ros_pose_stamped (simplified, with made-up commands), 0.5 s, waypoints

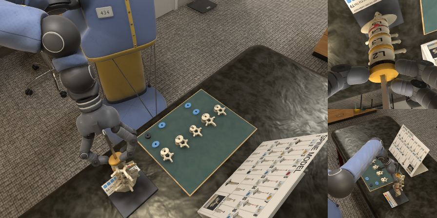R 775 -212 944, 45 4 -89, 13 99 11, 32, tips 0 -29 159, 15 26 160, -15 24 159. Base. Camera 1097 -185 1551, -56 23 -79, 41 91 -3
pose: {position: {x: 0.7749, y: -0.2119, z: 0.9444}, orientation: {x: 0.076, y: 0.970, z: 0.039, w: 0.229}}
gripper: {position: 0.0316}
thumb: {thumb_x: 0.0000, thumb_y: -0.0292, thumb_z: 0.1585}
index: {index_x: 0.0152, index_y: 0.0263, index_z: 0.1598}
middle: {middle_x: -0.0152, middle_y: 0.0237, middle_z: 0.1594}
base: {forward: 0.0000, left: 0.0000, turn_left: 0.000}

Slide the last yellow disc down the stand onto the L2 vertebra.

pose: {position: {x: 0.7765, y: -0.2117, z: 0.9410}, orientation: {x: 0.075, y: 0.970, z: 0.039, w: 0.228}}
gripper: {position: 0.0336}
thumb: {thumb_x: 0.0000, thumb_y: -0.0308, thumb_z: 0.1585}
index: {index_x: 0.0152, index_y: 0.0278, index_z: 0.1598}
middle: {middle_x: -0.0152, middle_y: 0.0256, middle_z: 0.1594}
base: {forward: 0.0000, left: 0.0000, turn_left: 0.001}
